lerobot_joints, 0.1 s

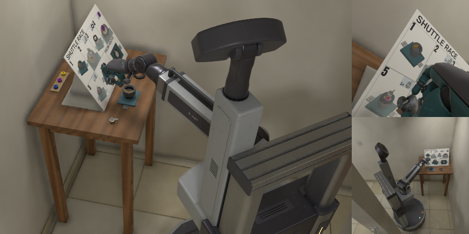R joints -18 98 23 12 -45 -18, 662 240 140, 27 11 -96, 82 49 28, 13, tips 17 23 105, 17 71 105, 7 32 71, -8 29 64, -17 31 57. Torso joints 532. Base. Camera -731 762 1377, 61 -37 -70, -47 -88 6
{"j1.pos": -17.5, "j2.pos": 97.8, "j3.pos": 23.0, "j4.pos": 12.4, "j5.pos": -45.5, "j6.pos": -18.1, "grip.pos": 14, "thumb_x.pos": 17.1, "thumb_y.pos": 23.4, "thumb_z.pos": 104.8, "index_x.pos": 17.4, "index_y.pos": 71.3, "index_z.pos": 105.4, "middle_x.pos": 6.5, "middle_y.pos": 32.2, "middle_z.pos": 70.5, "ring_x.pos": -8.1, "ring_y.pos": 28.7, "ring_z.pos": 64.4, "little_x.pos": -17.4, "little_y.pos": 30.9, "little_z.pos": 57.4, "t1.pos": 532.0, "forward.pos": 0.0, "left.pos": 0.0, "turn_left.pos": 0.0}

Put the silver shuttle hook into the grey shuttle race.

{"j1.pos": -11.4, "j2.pos": 98.7, "j3.pos": 45.5, "j4.pos": 23.6, "j5.pos": -56.7, "j6.pos": -37.8, "grip.pos": 0, "thumb_x.pos": 17.0, "thumb_y.pos": 32.3, "thumb_z.pos": 101.6, "index_x.pos": 18.4, "index_y.pos": 61.4, "index_z.pos": 101.6, "middle_x.pos": 6.5, "middle_y.pos": 32.2, "middle_z.pos": 70.4, "ring_x.pos": -7.8, "ring_y.pos": 28.8, "ring_z.pos": 63.9, "little_x.pos": -16.3, "little_y.pos": 31.0, "little_z.pos": 57.7, "t1.pos": 531.9, "forward.pos": 0.0, "left.pos": 0.1, "turn_left.pos": 0.0}
